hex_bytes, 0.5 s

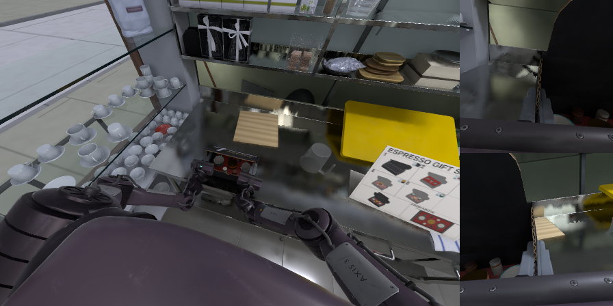R 127 666 433, 34 3 94, 94 4 -34, 2. L -111 662 512, 28 2 96, 96 -2 -28, 2. Base. Head 23 52. Camera 1625, 0 79 61, 100 0 0

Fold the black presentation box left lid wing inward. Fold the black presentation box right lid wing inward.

7F480B7FF8148287EFFF38247ED7FB7F5851814FFC800800800800800
